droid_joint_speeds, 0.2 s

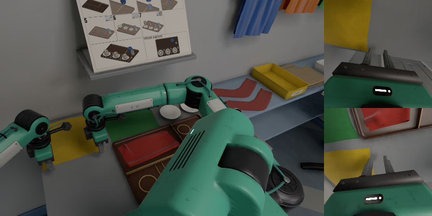R joints 96 7 -95 87 -84 86 -11, 561 81 69, 0 0 -100, -100 -1 0, 33. L joints 84 52 -80 108 88 -96 -34, 558 264 71, 0 -1 -100, -100 -1 0, 33. Torso joints 506. Base. Camera -21 170 774, 64 -40 -65, -47 -88 8

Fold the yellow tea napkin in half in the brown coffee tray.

[0.04, 0.01, 0.00, 0.00, 0.04, 0.01, -0.01, 0.70, 0.06, 0.00, -0.01, -0.02, 0.04, -0.02, -0.01, 0.70, -0.103, 0.000, 0.000, 0.00]
